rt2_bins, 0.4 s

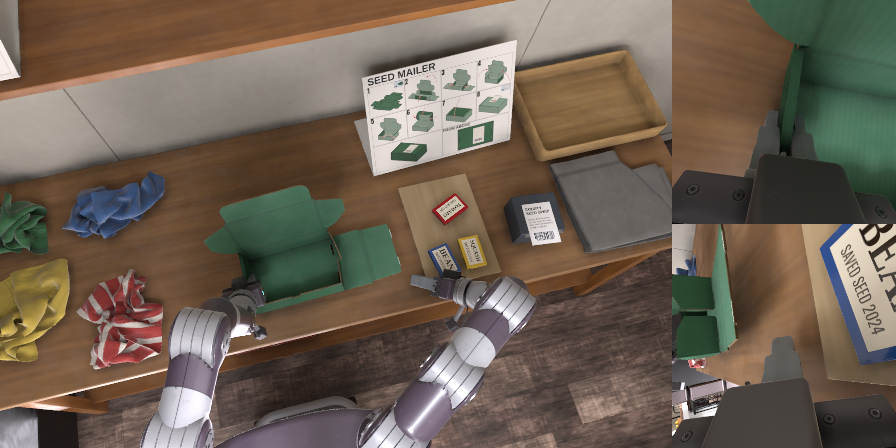R 415 -385 27, 54 65 -54, 1 -65 -76, 0. L 507 40 58, 61 -9 -79, 1 -99 12, 13. Base. Camera 95 -93 1390, 36 -9 -93, -24 -97 0

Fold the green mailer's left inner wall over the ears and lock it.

0 129 128 126 129 129 128 255 128 128 128 126 127 128 232 128 128 128
